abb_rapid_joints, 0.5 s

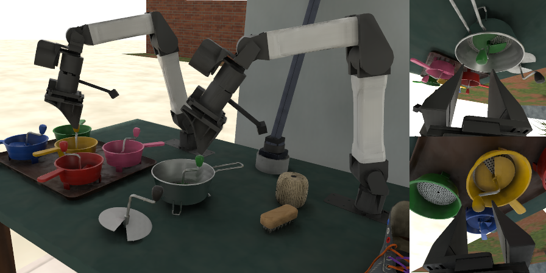R joints -27 17 87 63 90 3, 386 -462 113, 22 -11 -97, 50 87 1, 46. L joints 54 11 92 46 88 -4, 301 -33 135, 27 -43 -86, 85 53 0, 46. Camera 881 438 402, -74 -60 -31, -64 76 6
T_ROB_R: MoveAbsJ [-26.8,16.5,86.6,62.8,90.2,3.4], vmax, fine, tool0;
T_ROB_R: g_MoveTo 46.0;
T_ROB_L: MoveAbsJ [53.5,11.3,91.6,46.4,87.8,-3.9], vmax, fine, tool0;
T_ROB_L: g_MoveTo 45.6;

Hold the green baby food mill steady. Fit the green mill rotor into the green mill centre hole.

T_ROB_R: MoveAbsJ [-31.5,17.5,80.2,70.1,86.9,-17.9], vmax, fine, tool0;
